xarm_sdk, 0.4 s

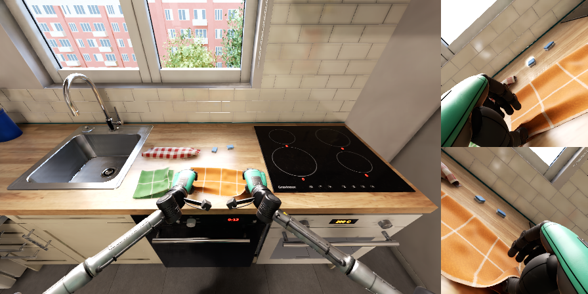R 528 -107 183, 49 4 -87, 87 6 49, 28, tips 15 25 124, 21 68 125, 4 68 125, -12 68 122, -28 70 109. L 527 112 179, 48 -4 -88, -87 9 -48, 27, tips 15 -26 124, 21 -68 125, 4 -68 126, -13 -68 122, -28 -70 110. Base. Head 0 39. Camera 88 0 733, 77 0 -63, 0 -100 0
right.set_servo_cartesian([528.2, -106.9, 182.9, 150.7, -0.2, 94.1])
right.set_gripper_position(244)
right.move_thumb(15.2, 25.3, 124.0)
right.move_index(21.1, 67.6, 125.3)
right.move_middle(3.8, 68.1, 125.2)
right.move_ring(-12.1, 68.4, 122.0)
right.move_little(-28.1, 70.0, 109.2)
left.set_servo_cartesian([526.6, 112.3, 178.6, -151.4, 0.3, -95.8])
left.set_gripper_position(241)
left.move_thumb(15.2, -25.7, 123.9)
left.move_index(21.0, -67.7, 125.3)
left.move_middle(4.4, -68.2, 125.6)
left.move_ring(-12.7, -68.1, 121.7)
left.move_little(-28.0, -70.0, 109.6)
base.move(0.0, 0.0, 0.0)
head.move(0.0, 38.9)

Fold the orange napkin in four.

right.set_servo_cartesian([509.7, -110.5, 186.3, 150.7, -0.1, 94.1])
right.set_gripper_position(246)
right.move_thumb(15.1, 25.2, 124.0)
right.move_index(20.9, 67.6, 124.9)
right.move_middle(3.7, 68.1, 125.2)
right.move_ring(-12.1, 68.5, 122.0)
right.move_little(-28.0, 69.3, 109.8)
left.set_servo_cartesian([511.0, 116.9, 185.4, -151.4, 0.4, -95.7])
left.set_gripper_position(246)
left.move_index(21.1, -67.7, 125.3)
left.move_middle(4.4, -68.4, 125.6)
left.move_little(-27.9, -70.1, 109.6)
base.move(0.1, 0.0, 0.0)
head.move(0.2, 39.0)
